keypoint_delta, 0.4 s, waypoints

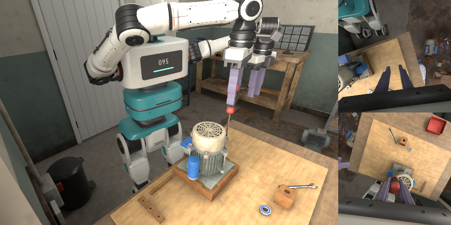R 202 266 560, 0 100 0, -54 0 -84, 29. L 352 327 739, 0 100 0, 83 0 56, 30. Base. Camera 597, -1 49 87, 100 2 0

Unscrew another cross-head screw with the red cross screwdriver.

R500501501470500479533500522 L500499500499501498499501499 B500500500
